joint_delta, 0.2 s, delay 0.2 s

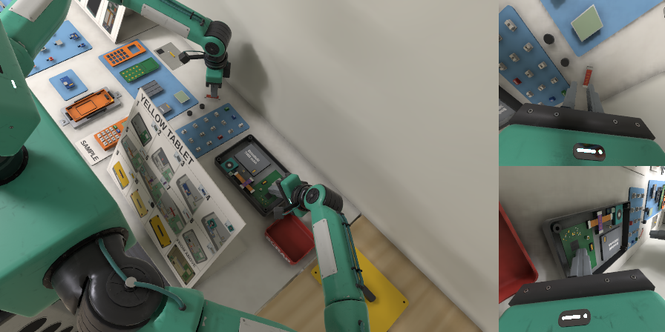R joints 65 56 -86 103 107 -50 32, 539 -175 20, -1 65 -76, 0 76 65, 0. L joints 92 37 -109 93 91 -72 12, 618 196 51, 0 0 -100, 69 73 0, 20. Torso joints 609. Base. Camera 114 -390 948, 40 30 -87, 74 -66 11

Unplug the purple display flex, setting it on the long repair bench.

R498494493494489501505500 L519421502532512492732502 T497 B500500500
